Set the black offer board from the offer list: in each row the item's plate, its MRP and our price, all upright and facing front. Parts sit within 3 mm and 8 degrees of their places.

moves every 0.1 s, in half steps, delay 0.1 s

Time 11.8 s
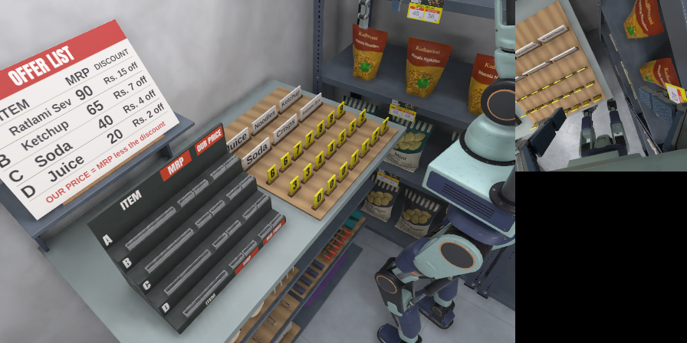C545 R582622530500600500577500563138e612538449

hold
B500502501
B501506503
B502511505
B504516507
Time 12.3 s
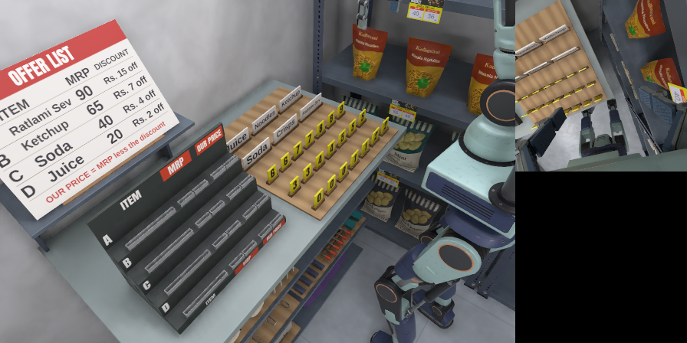C545 R580622529500600500577500564138e611538448

B505521510
B505526512
B506530513
B506533514
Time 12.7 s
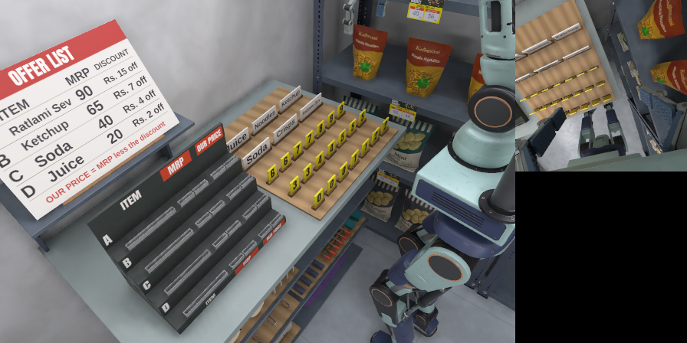C545 R565622521500600500575500567138e599538441

B506534516
B507535517
B507535516
B507535516
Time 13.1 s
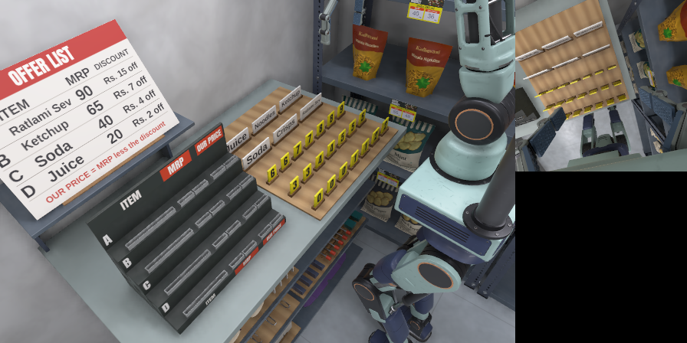C545 R546622509500600500571500570138e584538431

B506533515
B506531514
B506528513
B505525512
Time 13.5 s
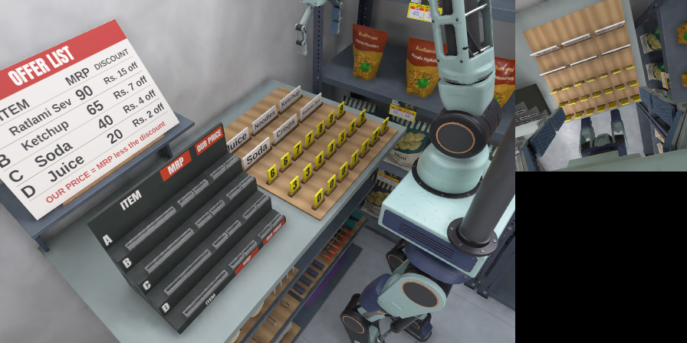C545 R532622500500600500568500573138e574538424

B504520509
B503514506
B502509504
hold
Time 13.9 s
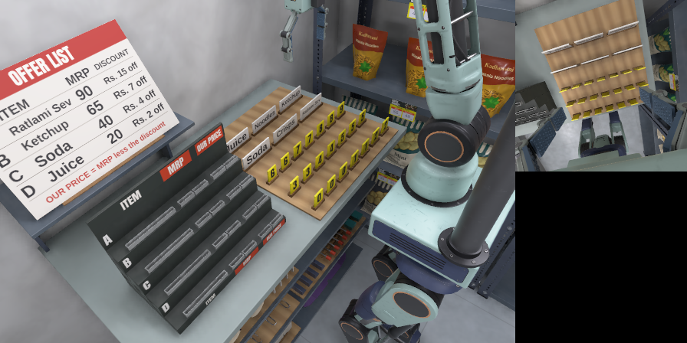C545 R522622493500600500566500575138e566538418

hold
hold
hold
hold
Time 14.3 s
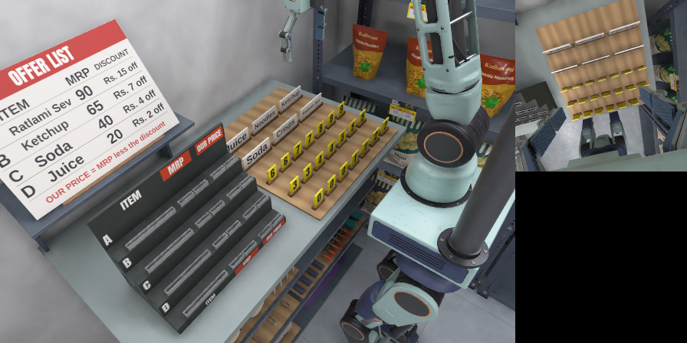C545 R522622493500600500566500575138e565538417

R502510508500492500460
R503522516500482500460
R506536526500474500460
R506546532500466500460
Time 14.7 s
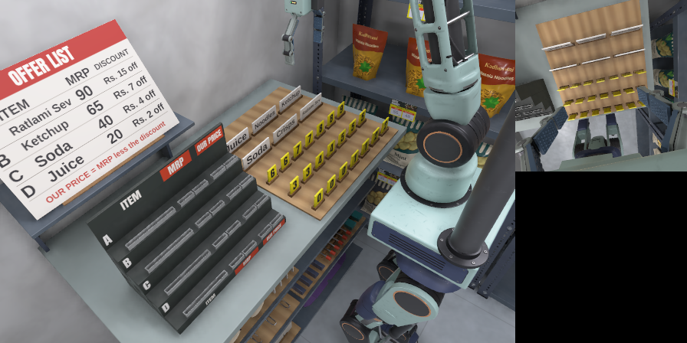C545 R523625495500600500559500581128e564539419

R507548534500464500460
R506548537500464500460
R507546534501464502460
R507548534503462501460
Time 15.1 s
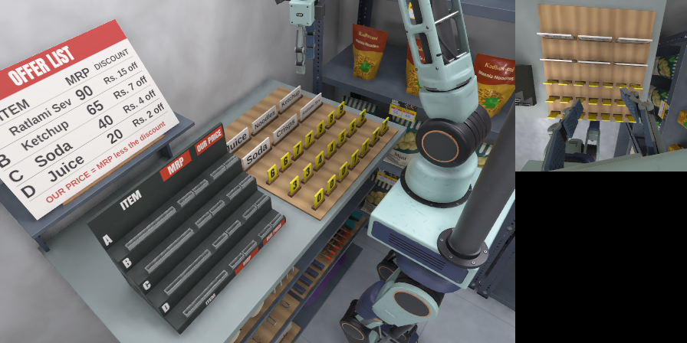C545 R524637504500600499532501595065e560543428

R507548534502462499460
R507550534500464500470
R508548536501464502500
R508548536501462502500
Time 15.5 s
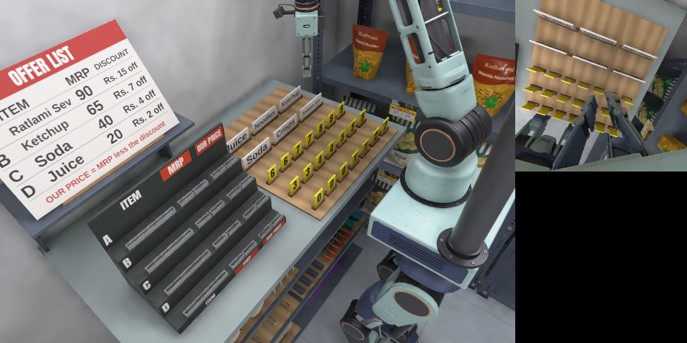C545 R526648511500600500503500600020e558547436

R507548534502462499500
R507548534502464499500
R507546534501464502500
R508546536501464502500
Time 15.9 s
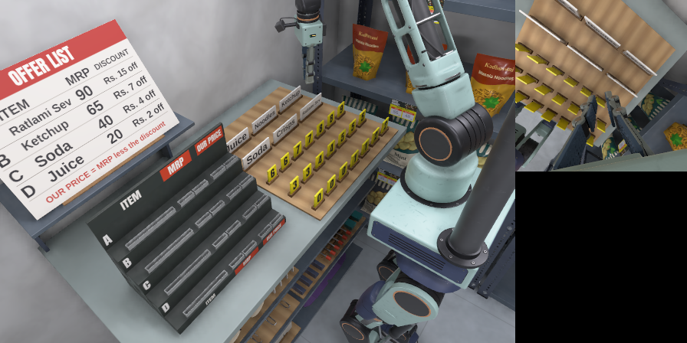C545 R528659519500600500475500597020e557553445

R507548534500464500500
R506550537502462499500
R505548535503462501500
R509548533501464502500
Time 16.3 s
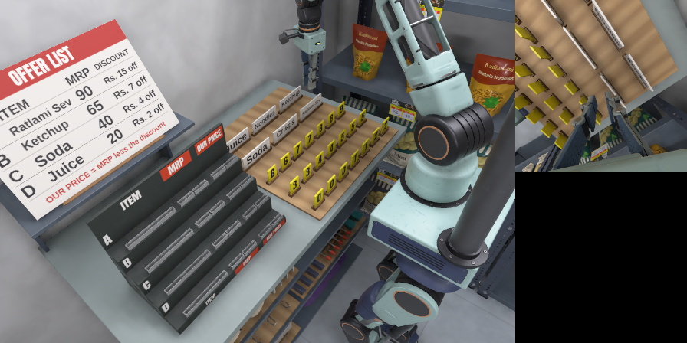C545 R529670527500600500448501585020e557560454

R508546536501464502500
R507546534502464499500
R506538526502472499500
R504526518501480502500
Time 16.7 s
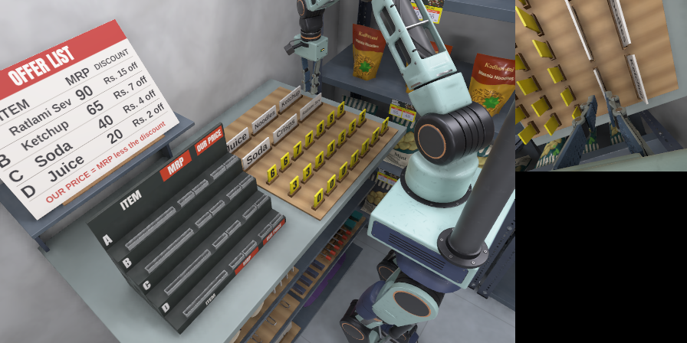C545 R531679534500600500428501569020e558568461

R503512512501490502500
hold
hold
hold
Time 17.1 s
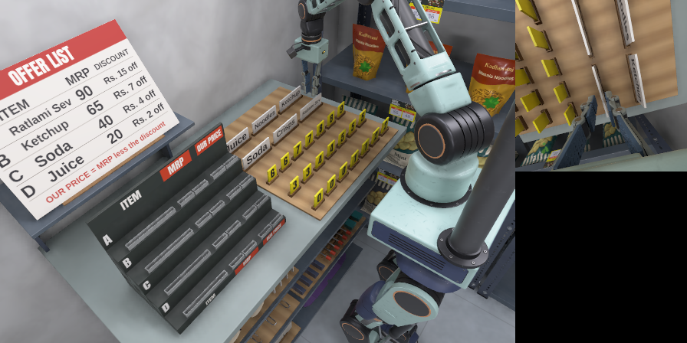C545 R531681535500600500425500566020e559569463

R500522500500498500500
R502544499
R502552499499498498500
R502548499
